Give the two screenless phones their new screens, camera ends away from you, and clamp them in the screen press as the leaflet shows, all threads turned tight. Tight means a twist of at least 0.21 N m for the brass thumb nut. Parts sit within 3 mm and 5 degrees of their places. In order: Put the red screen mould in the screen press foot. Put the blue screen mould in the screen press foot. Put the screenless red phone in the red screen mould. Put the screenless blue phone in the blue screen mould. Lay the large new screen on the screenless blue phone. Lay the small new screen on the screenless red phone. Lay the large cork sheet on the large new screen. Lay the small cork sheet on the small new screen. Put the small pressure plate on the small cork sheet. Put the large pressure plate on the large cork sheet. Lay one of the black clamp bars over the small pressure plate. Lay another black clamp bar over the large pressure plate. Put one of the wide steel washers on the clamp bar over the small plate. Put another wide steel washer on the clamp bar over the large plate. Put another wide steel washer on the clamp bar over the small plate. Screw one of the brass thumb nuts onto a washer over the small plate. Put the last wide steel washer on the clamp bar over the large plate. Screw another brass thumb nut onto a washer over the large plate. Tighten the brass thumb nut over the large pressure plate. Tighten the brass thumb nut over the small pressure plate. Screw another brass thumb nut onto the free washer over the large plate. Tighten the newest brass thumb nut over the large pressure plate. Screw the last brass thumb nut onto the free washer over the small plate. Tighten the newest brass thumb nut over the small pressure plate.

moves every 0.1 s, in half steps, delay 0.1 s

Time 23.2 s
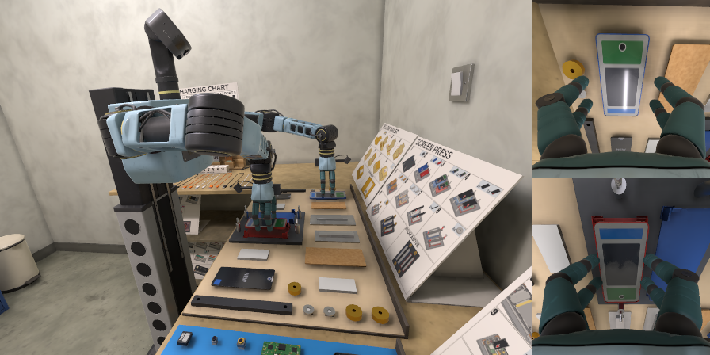C517 R488592424500600500519500598055t519465631i519536631m481536631r481464631e474511353 L551593490500600500482500402085t519551631i519449631m481449631r481551631e495525541

hold
hold
R499498499 L496498499
R497498497 L497498497
L497498497
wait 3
R499504499 L497506500t500497501i500504501m500504501r500496501
R499512499 L499514499t500494501i500509501m500509501r500490501
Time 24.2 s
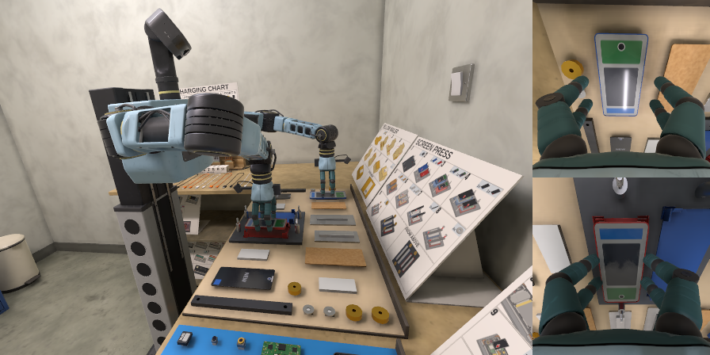C517 R488592423500600500519500598055t519465631i519536631m481536631r481464631e474511353 L551593490500600500482500402085t519551631i519449631m481449631r481551631e495525541

R499518499501500499500 L500524500500502500500t500498500i500503500m500503500r500497500
R499522499 L500526500t500496500i500507500m500507500r500493500
R499520499 L500526500t500500499i500501500m500501500r500499500
R497516497 L497522500i500498500m500498500r500502500
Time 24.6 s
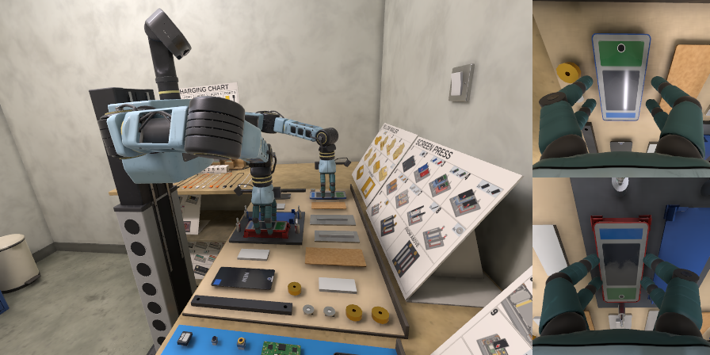C517 R488596423500600500519500598055t519465631i519536631m481536631r481464631e474513353 L551597490500600500481500402074t519546631i519456632m481456632r481544631e496526540

R499510499 L497516500
R499506499 L497510500
R497504500
hold
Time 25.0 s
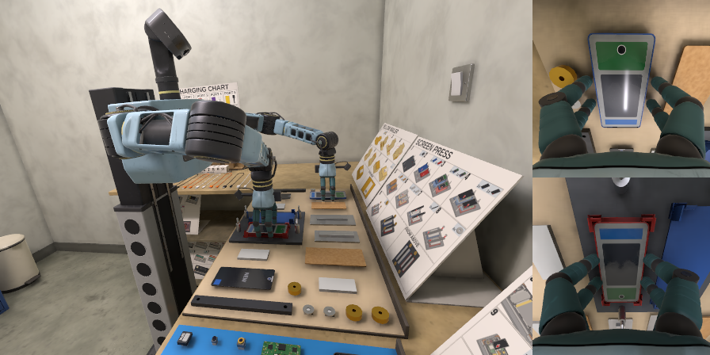C517 R488597423500600500519500598055t519465631i519536631m481536631r481464631e474514353 L551600490500600500481500402077t519547631i519454632m481453632r481546631e495527539

hold
hold
Rt500504499i500494499m500494499r500506499 L496498499t500494500i500503499m500503499r500496499
R499496499t500501500i500501500m500500501r500501500
R499488499t500498500i500502500m500502500r500498500 Lt500494501i500504500m500504500r500496500
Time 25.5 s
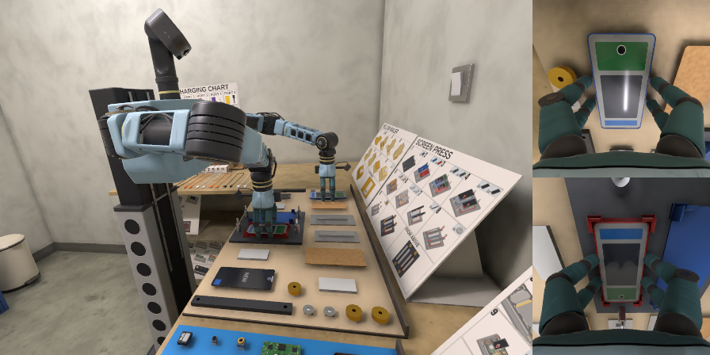C517 R488598423500600500519500598056t519464631i519536631m481536631r481464631e474514353 L551600490500600500481500402073t519544631i519455631m481454631r481545631e495527539

R497480497t500496500i500504500m500504500r500496500 Lt500496500i500505500m500505500r500495500
R494476489t500490500i500509500m500509499r500490500e493480490 L497498500t500498500i500503500m500503500
R490474473t500491500i500508500 Lt500495500i500508500m500508500r500492500
R485478450t500494500i500505500m500505500r500494500 L497490500t500491499i500513499m500513499r500487499
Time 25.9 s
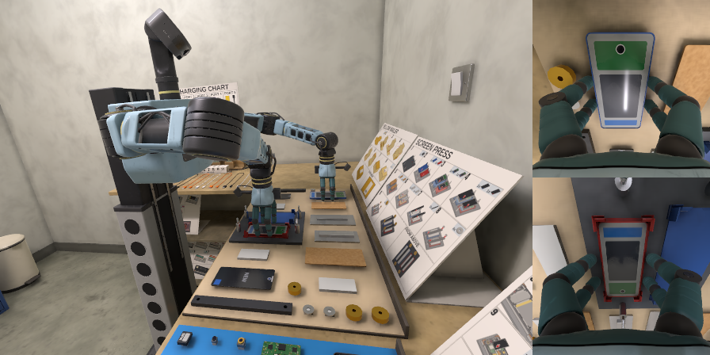C517 R488595422500600500519499598069t519458631i519542631m481542631r481458631e473513352 L551600490500600500481500402067t519541631i519457631m481457631r481541631e495527539

R479482428 L496482499t500490499i500515499m500514499r500486499
R472490407 L487472490
R468494391 L475466483
R464498384e400494419 L456462470
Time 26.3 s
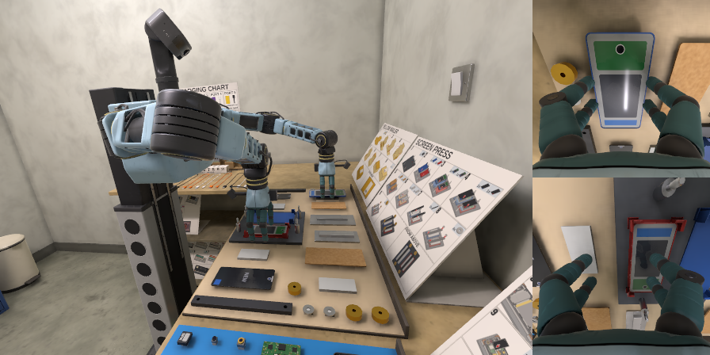C517 R484592407500600501519499598075t519454631i519545631m481546631r481455631e461510339 L550596489500600500481500402065t519539631i519458631m481458631r481540631e495526540

R464500381e390496423 L441462457e499480510
R464502381 L424462443e499480507
R467504384e370520440 L411464436e501484501
R468506394e376532454 L403464430500500500500
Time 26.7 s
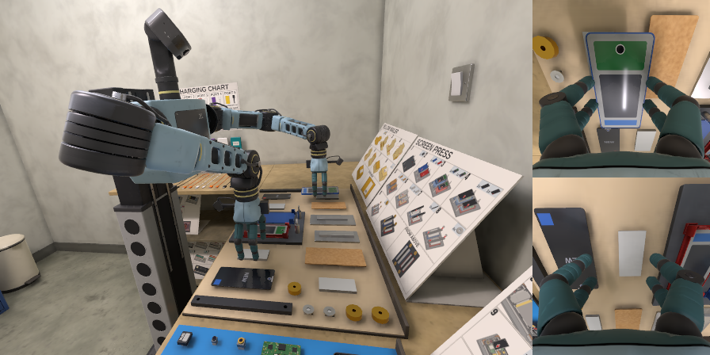C517 R479592389500600501519499598075t519454631i519545631m481545631r481455631e446509328 L540591481500600500481500402065t519539631i519458631m481458631r481540631e495524542

R472508409 L400466427
R479508431 L400470427
R486506452 L401474429
L403478430
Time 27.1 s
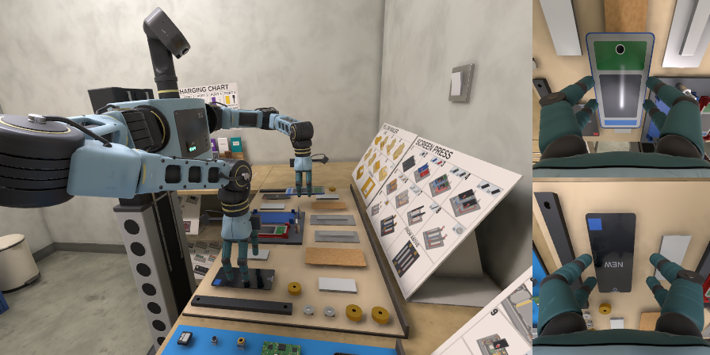C517 R475593374500600501519499598075t519454631i519545631m481545631r481455631e426514322 L523585469501600500481500402065t519539631i519458631m481458631r481540631e495522541

R496500490 L401484429
L401490429
L403498430
L413506437
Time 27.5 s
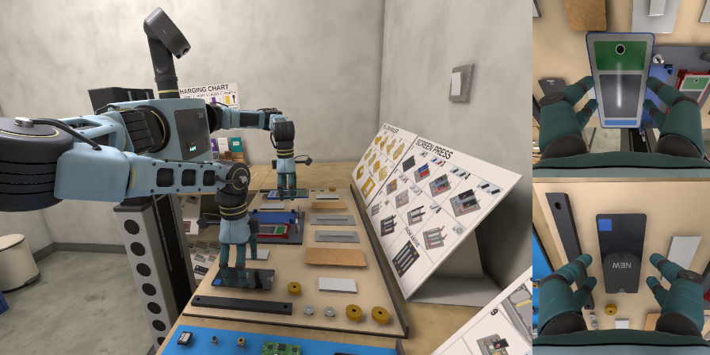C517 R474594372500600501519499598075t519454631i519545631m481545631r481455631e422514321 L507583457501600500481500402065t519539631i519458631m481458631r481540631e499523534

L425516447
L444528463
L461538474
L477540489
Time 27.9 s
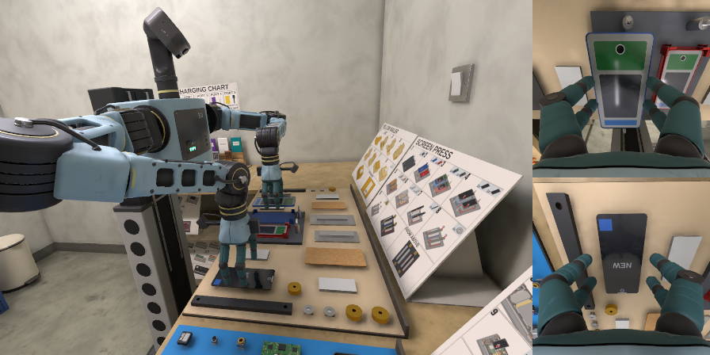C517 R474594372500600501519499598075t519454631i519545631m481545631r481455631e422514321 L495586448501600500481501402065t519539631i519458631m481458631r481540631e502526524

L490538496
L497524500
L499512501
hold
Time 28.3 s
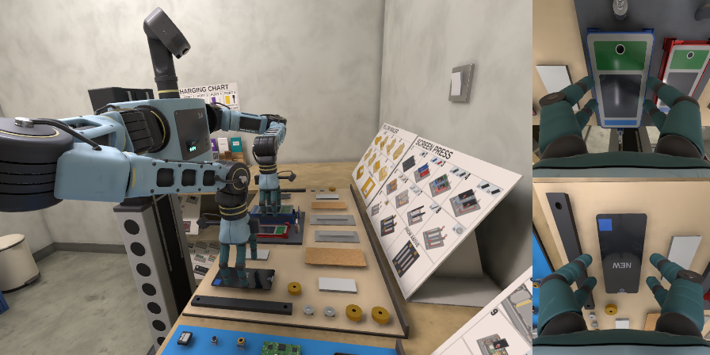C517 R474594372500600501519499598075t519454631i519545631m481545631r481455631e422514321 L493592446500600500481500402065t519539631i519458631m481458631r481540631e502529522

hold
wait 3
R500500503 L499498504
hold
hold
